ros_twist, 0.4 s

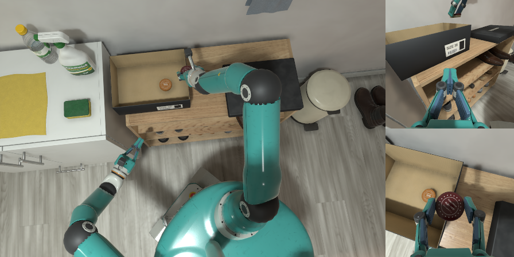R 537 -456 161, 54 -24 -80, -44 -90 -2, 56. L 522 -122 66, 16 -97 -17, -98 -14 -12, 0. Camera 236 -109 1211, 13 -17 -98, -78 -62 0

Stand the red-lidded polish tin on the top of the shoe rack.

right_twist: {linear: {x: -0.082, y: -0.146, z: -0.133}, angular: {x: -0.02, y: 0.01, z: -0.66}}
right_gripper: {position: 0.047}
left_twist: {linear: {x: 0.000, y: 0.000, z: 0.000}, angular: {x: 0.00, y: 0.00, z: 0.00}}
left_gripper: {position: 0.000}
